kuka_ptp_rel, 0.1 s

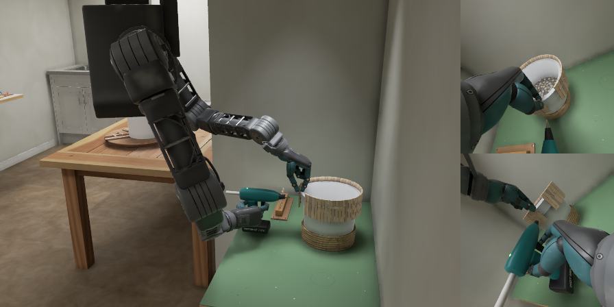R joints 22 16 -101 73 -85 -59 -143, 348 108 115, 34 94 -8, 94 -34 -2, 34, tips 14 16 124, 14 84 125, 6 45 63, -10 44 56. L joints 21 29 -54 107 4 -66 54, 488 61 184, 6 -6 -100, -99 13 -6, 0, tips 16 -39 124, 17 -54 125, 6 -45 63, -10 -43 56. Torso joints 665. Camera 137 -1215 735, 9 95 -31, 99 -10 -2

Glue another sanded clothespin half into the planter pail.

R: GRIP(18.8)
L: PTP_REL {A1 -1.14, A2 0.36, A3 -0.08, A4 0.45, A5 -2.82, A6 1.80, A7 1.39}
